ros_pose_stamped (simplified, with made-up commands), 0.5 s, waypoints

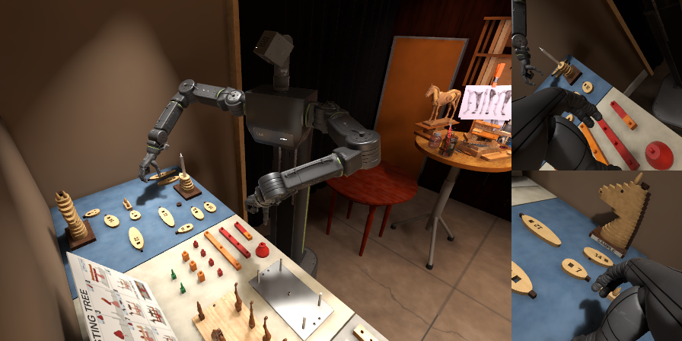R 397 -512 122, 5 24 -97, 96 -26 -1, 56, tips 13 5 104, 20 73 106, 5 74 105, -8 34 55, -18 33 50. L 476 128 202, -1 0 -100, 50 87 0, 55, tips 13 -5 104, 20 -73 105, 5 -73 105, -8 -34 55, -18 -33 50. Base. Camera 1081 470 789, -74 -44 -51, -50 87 -2
right_pose: {position: {x: 0.3972, y: -0.5115, z: 0.1220}, orientation: {x: -0.789, y: -0.602, z: -0.095, w: 0.079}}
right_gripper: {position: 0.0561}
right_thumb: {thumb_x: 0.0129, thumb_y: 0.0049, thumb_z: 0.1045}
right_index: {index_x: 0.0195, index_y: 0.0732, index_z: 0.1056}
right_middle: {middle_x: 0.0054, middle_y: 0.0740, middle_z: 0.1054}
right_ring: {ring_x: -0.0082, ring_y: 0.0339, ring_z: 0.0553}
right_little: {little_x: -0.0180, little_y: 0.0331, little_z: 0.0499}
left_pose: {position: {x: 0.4763, y: 0.1280, z: 0.2020}, orientation: {x: -0.260, y: -0.966, z: -0.002, w: 0.004}}
left_gripper: {position: 0.0555}
left_thumb: {thumb_x: 0.0126, thumb_y: -0.0051, thumb_z: 0.1045}
left_index: {index_x: 0.0200, index_y: -0.0732, index_z: 0.1055}
left_middle: {middle_x: 0.0051, middle_y: -0.0732, middle_z: 0.1052}
left_ring: {ring_x: -0.0082, ring_y: -0.0339, ring_z: 0.0551}
left_little: {little_x: -0.0180, little_y: -0.0330, little_z: 0.0499}
base: {forward: 0.0000, left: 0.0000, turn_left: 0.000}

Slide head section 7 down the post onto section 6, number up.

right_pose: {position: {x: 0.5341, y: -0.4868, z: 0.0943}, orientation: {x: -0.810, y: -0.573, z: -0.100, w: 0.071}}
right_gripper: {position: 0.0565}
right_thumb: {thumb_x: 0.0130, thumb_y: 0.0047, thumb_z: 0.1045}
right_index: {index_x: 0.0195, index_y: 0.0734, index_z: 0.1056}
right_middle: {middle_x: 0.0053, middle_y: 0.0742, middle_z: 0.1054}
right_ring: {ring_x: -0.0083, ring_y: 0.0339, ring_z: 0.0545}
right_little: {little_x: -0.0176, little_y: 0.0333, little_z: 0.0492}
left_pose: {position: {x: 0.4760, y: 0.1277, z: 0.2022}, orientation: {x: -0.260, y: -0.966, z: -0.002, w: 0.004}}
left_gripper: {position: 0.0559}
left_thumb: {thumb_x: 0.0127, thumb_y: -0.0048, thumb_z: 0.1045}
left_index: {index_x: 0.0199, index_y: -0.0725, index_z: 0.1055}
left_middle: {middle_x: 0.0051, middle_y: -0.0725, middle_z: 0.1052}
left_ring: {ring_x: -0.0082, ring_y: -0.0339, ring_z: 0.0552}
left_little: {little_x: -0.0179, little_y: -0.0330, little_z: 0.0500}
